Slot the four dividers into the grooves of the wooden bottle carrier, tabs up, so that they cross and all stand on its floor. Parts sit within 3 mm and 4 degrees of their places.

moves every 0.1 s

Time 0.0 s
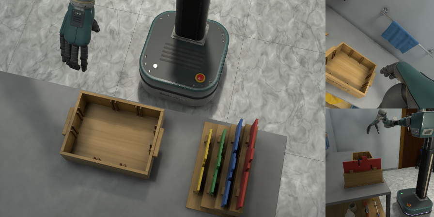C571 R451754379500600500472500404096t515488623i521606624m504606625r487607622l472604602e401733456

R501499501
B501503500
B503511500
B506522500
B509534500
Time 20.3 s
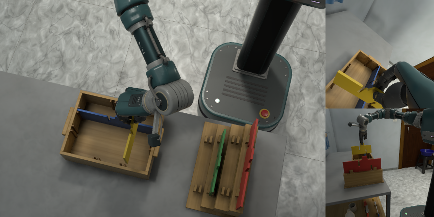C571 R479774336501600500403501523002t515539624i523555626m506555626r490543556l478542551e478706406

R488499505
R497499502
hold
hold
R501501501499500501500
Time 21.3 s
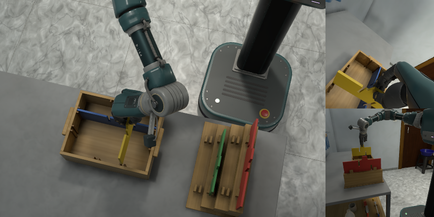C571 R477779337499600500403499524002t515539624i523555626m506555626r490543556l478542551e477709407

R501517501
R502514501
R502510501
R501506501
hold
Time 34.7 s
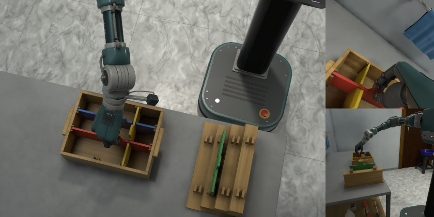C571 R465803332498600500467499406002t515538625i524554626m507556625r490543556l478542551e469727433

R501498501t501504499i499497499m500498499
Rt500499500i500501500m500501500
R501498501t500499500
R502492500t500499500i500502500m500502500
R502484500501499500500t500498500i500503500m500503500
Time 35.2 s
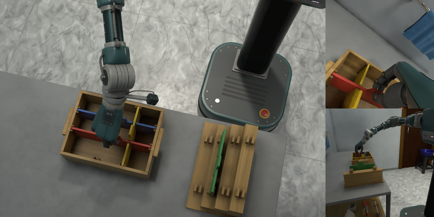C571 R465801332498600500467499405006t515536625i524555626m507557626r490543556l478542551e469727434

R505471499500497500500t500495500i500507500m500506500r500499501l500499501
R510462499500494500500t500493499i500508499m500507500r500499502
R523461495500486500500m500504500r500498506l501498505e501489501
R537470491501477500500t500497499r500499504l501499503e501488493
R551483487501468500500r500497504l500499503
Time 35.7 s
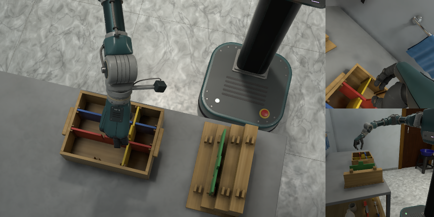C571 R476785329498600500491500400020t514529624i524564625m507564625r490541561l479540555e469723435

R560493485500463499500m499500500r500499505l500499504
R564498484500460499500
R565500484500459499500l501500504
R566500483501458499500
R565500484501459499500r500500501e512504453
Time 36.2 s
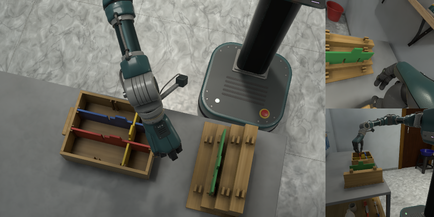C571 R507785321500600500557500418020t515529624i524564625m506564625r490540565l479539560e471723419

R565500484500459499500e516506449
R564500484500460499500e520508449
R558500486500463499500e523510450
R549500488500469500500e524508455
R536501492500477500500e520506467
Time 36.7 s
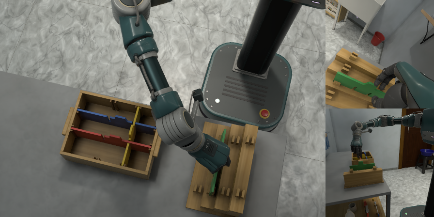C571 R535785313500600500594500467020t515529624i524564625m506564625r490540566l479539560e481726395

R525503495500485500500
R513506499500492500500
R505508501
R501506501
hold
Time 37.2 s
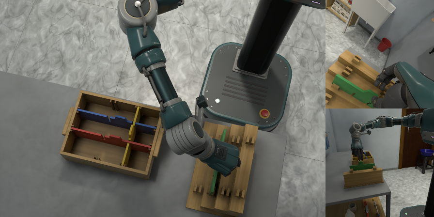C571 R540788313501600501597500477020t515529624i524564625m506564625r490540566l479539560e485728389

hold
hold
R502503501
R501507501
R501512501
R501515500
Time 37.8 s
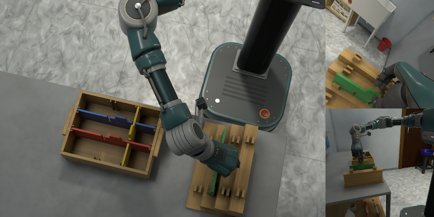C571 R540791312501600501597500477020t515529624i524564625m506564625r490540566l479539560e486729389

R502515501
R502510501
R501505501
hold
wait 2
Rt500505500i500496500m500495500
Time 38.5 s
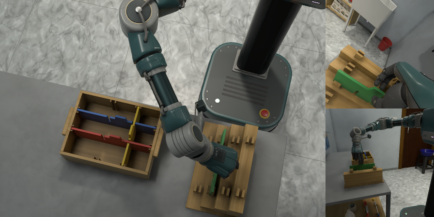C571 R540795312501600500597500477020t515529624i524564625m506564625r490540566l479539560e486732389

hold
Ri500496500m500495500
Rt500504500i500496500m500494500
Rt500504500i500496500m500495500
Rt500504500i500496500m500494499
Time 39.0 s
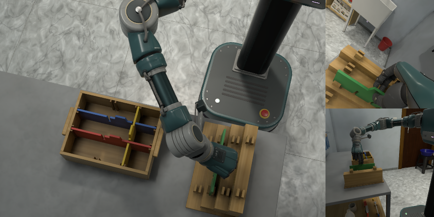C571 R540795312501600500597500477007t515536624i524558625m506556626r490540566l479539560e486732389

Rt500504500i500495500m500495499
Rt500499500i500495500m500499499
Ri500495500
Rt501506498i499499499m500497498
Rt501513496i499498498m500495498r500500498l500500498
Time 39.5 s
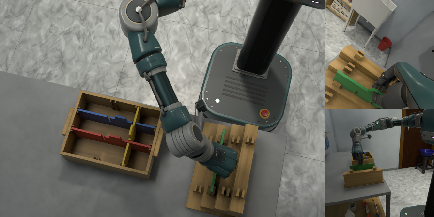C571 R540795312501600500597500477004t515535625i524553626m506554625r490540566l479539560e486732389

Rt502517495i498497498m500494498r500500497
R502495501i499495498m499493497l501500497
R502488501t501513496r500500497l501500497
R501475501i499494498m499492496r500500497e499487500
R499460501500502500500l500500498e496480504
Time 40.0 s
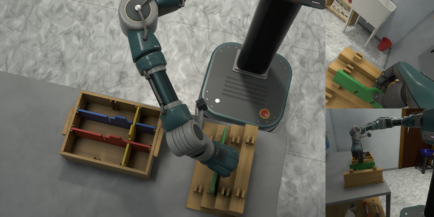C571 R540791312501600500597500477002t515538624i524554625m506554625r491540562l479539556e486730389

R493452503500508500500r500500497l500500498
R485452506500518500500
R475463510500528500500r499500497l500501498e481478533
R466477513500538500500e478479544
R460491516500544500500
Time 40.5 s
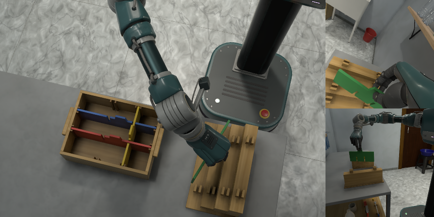C571 R530771316500600500583500444002t515538624i524554625m506554625r490540558l479540553e478718402

R458496516500547500500r500501499l500501498
R459498516500547500500
R460499516500548500500
R459500516500548500500r500501499l500501499
R458499516500548500500e496496524
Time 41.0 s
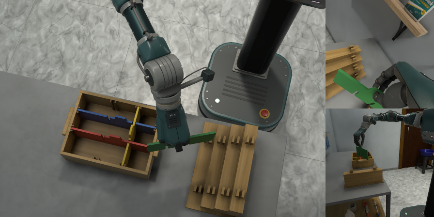C571 R509771324501600500515500401002t515538624i524554625m506554625r490541557l478541551e471715423

R458499515501548500500
R458499515501548501500r500502499
R458500515501548501500
R458499516501548501500
R458499516501548501500e501497494
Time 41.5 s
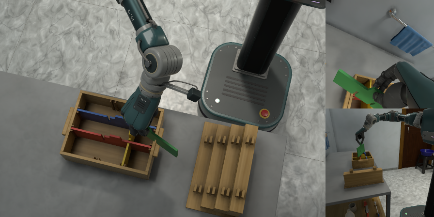C571 R487771331501600500438501422002t515538624i524554625m506554625r490543556l478542551e471714428

R458499516501548501500e502495490
R458499516501548501500e503495486
R458500516501548501500e504496483
R461500515501544501500
R467501513501539501500
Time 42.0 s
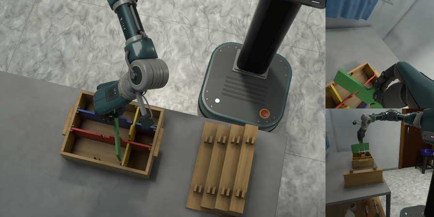C571 R465771338501600499400501491002t515538624i524554625m506554625r490543556l478542551e472712422

R476504511501530500500
R485508507501520500500
R492507505501511500500
hold
hold
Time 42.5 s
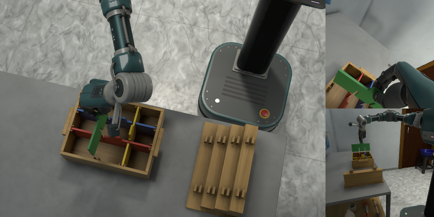C571 R457774341501600500403501523002t515538624i524554625m506554625r490543556l478542551e473714418

hold
R502501500500498501500
R501504500500497502500
R501509501500497502500
R501513501500498501500
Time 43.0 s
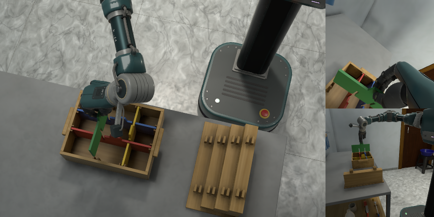C571 R457776341499600501402499520002t515538624i524554625m506554625r490543556l478542551e473714418

R502517501
R502518501
R502517501e500504498
R501514501e500503499
R501509501e500502499
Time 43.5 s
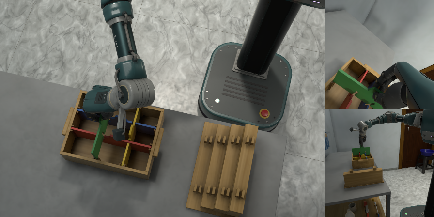C571 R457785342499600501402499520002t515538624i524554625m506554625r490543556l478542551e473717417

R501505501e500503499
R501501500e500501500
Re500501500
hold
R502499501t500512496m500492496
hold
R501501501
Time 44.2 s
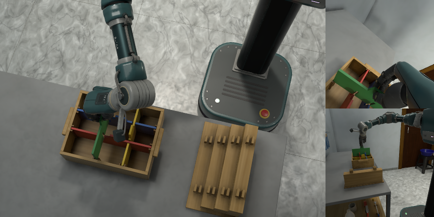C571 R457786341499600501402499520002t515538624i524554625m507554625r490543556l478542551e473717416

R501505501
R501512501
R502518501
R502523501
R501525501e501508495
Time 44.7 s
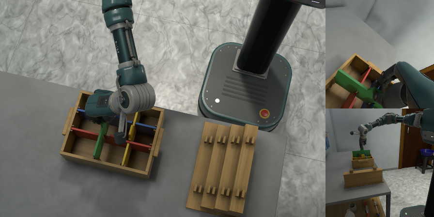C571 R457793342499600501402499520002t515538624i524554625m507554625r490543556l478542551e473720415

R501524500e502506493
R501521500
R502516500499499500500
R502510501
R501505501
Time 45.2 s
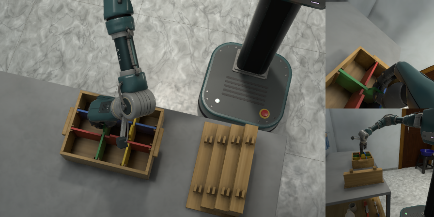C571 R457803341499600500402499519002t515538624i524554625m507554625r490543556l478542551e473723413

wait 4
R502499501t500506498i499497499m499496498
Rt500501500i500500501m500499500
Rt500499500i500501500m500501500
R501498501t500498500i500502500m500502500
R501493501t500498499i500502499m500502499
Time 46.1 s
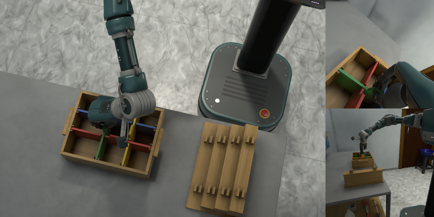C571 R457803341499600500402499519005t515536625i524556626m507555625r490543556l478542551e473723413

R501486501t500497500i500503500m500503500
R502474501t500492500i500508500m500509500r500499504l500499503
R502463501t500487500i500513500m500514500
R506454504t500484500i500517500m500517500r500498507l501498506e498485510
R511452508i500514500m500514500l500499503e498483513
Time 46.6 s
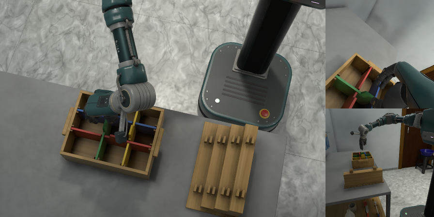C571 R458789342499600500402499519031t515524624i524569626m507569625r490542560l478541554e472719417

R519458514t500493500r499500504l500500503e498486514
R524469517r500500502l500500502
R526481518r500500502
R524491517
R518497513501501500500r500500502l500500501
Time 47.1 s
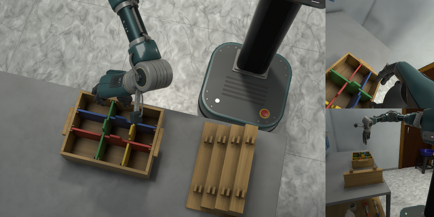C571 R468776350499600500402499519046t515517624i524577626m507577625r490541565l478540558e471715424

R512499508r500499501
R507500504
Rl501499501
hold
hold
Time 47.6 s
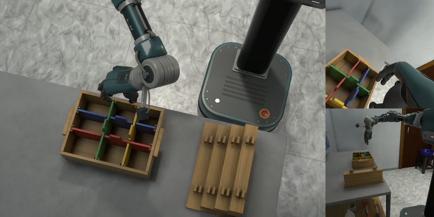C571 R471776352499600500402499519046t515516624i524577626m507578625r490540566l479539559e471715424

hold
hold
hold
hold
hold
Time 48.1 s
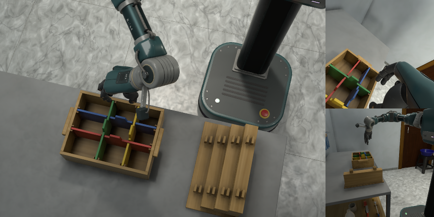C571 R471776352499600500402499519046t515516624i524577626m507578625r490540566l479539559e471715424

done
